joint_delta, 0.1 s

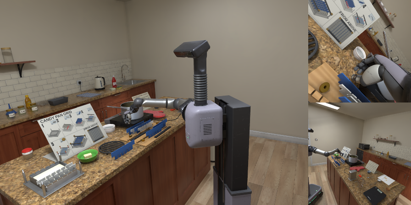R joints 149 101 39 98 -128 -66 47, 457 -529 118, 9 -7 -99, 75 -65 11, 9, tips 13 28 104, 20 50 105, 5 50 105, -8 34 55. Torso joints 827. Base. Camera 355 994 657, -7 -96 -26, -99 9 -8

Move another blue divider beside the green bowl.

R511537519491512505418499t500500501i500500500m500500500r500500500 T501 B500500500
